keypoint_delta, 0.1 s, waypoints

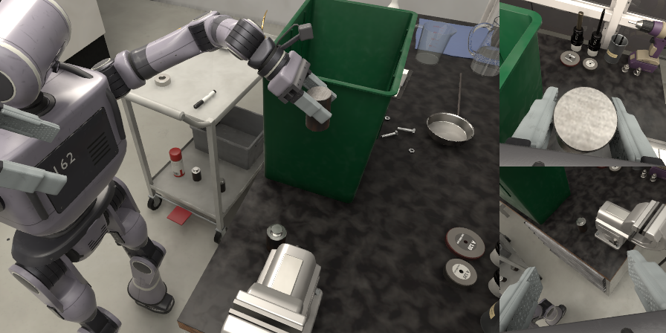R -268 358 362, 65 69 30, 40 2 -92, 94. L 155 475 626, 79 57 -25, -30 1 -95, 54. Camera 870, 0 72 69, 100 0 0

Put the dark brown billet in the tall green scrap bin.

R498500499501500501501499501 L496437536507497512499497494
